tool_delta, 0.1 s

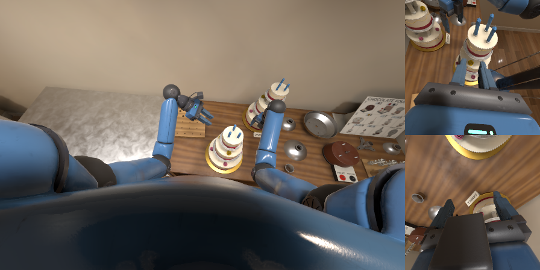R 349 744 389, 0 100 0, -68 0 73, 94. L 35 590 362, 75 62 -23, -29 0 -96, 29. Base. Camera 979, 0 90 43, 100 0 0

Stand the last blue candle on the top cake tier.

done
